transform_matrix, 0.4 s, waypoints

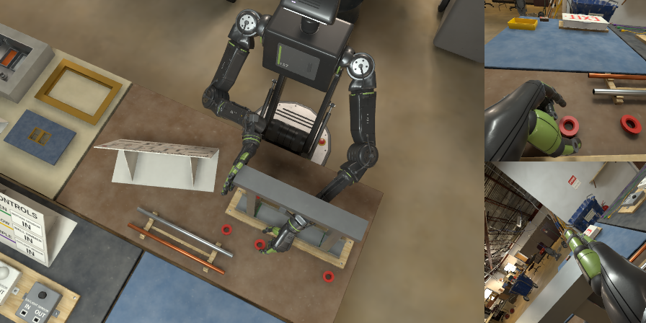R 604 67 355, 59 81 0, 81 -59 0, 30, tips 56 104 74, 27 144 97, 4 154 102, -17 145 97, -39 121 88. L 705 160 59, 17 -63 -76, -96 -26 0, 38, tips 15 -10 124, 15 -83 126, 6 -43 74, -10 -40 66, -21 -39 59. Base. Camera 1039 239 1710, -33 -16 -93, -44 90 0
right matrix: -0.001 0.809 0.588 0.604 0.000 -0.588 0.809 0.067 1.000 0.001 0.000 0.355; gripper: 0.030; thumb: 0.056 0.104 0.074; index: 0.027 0.144 0.097; middle: 0.004 0.154 0.102; ring: -0.017 0.145 0.097; little: -0.039 0.121 0.088
left matrix: 0.201 -0.965 0.169 0.705 -0.731 -0.262 -0.630 0.160 0.652 0.003 -0.758 0.059; gripper: 0.038; thumb: 0.015 -0.010 0.124; index: 0.015 -0.083 0.126; middle: 0.006 -0.043 0.074; ring: -0.010 -0.040 0.066; little: -0.021 -0.039 0.059
base: 0.000 0.000 0.000

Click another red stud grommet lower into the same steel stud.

right matrix: -0.003 0.809 0.587 0.604 -0.001 -0.587 0.809 0.068 1.000 0.002 0.002 0.356; little: -0.040 0.123 0.085
left matrix: 0.205 -0.965 0.162 0.717 -0.740 -0.262 -0.619 0.154 0.640 0.007 -0.768 0.025; gripper: 0.039; thumb: 0.014 -0.009 0.123; ring: -0.010 -0.040 0.065
